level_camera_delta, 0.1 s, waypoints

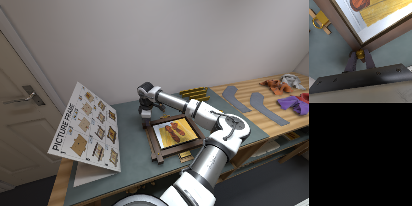R -39 524 456, 1 100 0, -5 0 -100, 24. Base. Camera 1426, 0 64 77, 100 0 0

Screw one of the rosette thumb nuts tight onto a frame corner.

R499500499500500500514 B500500500
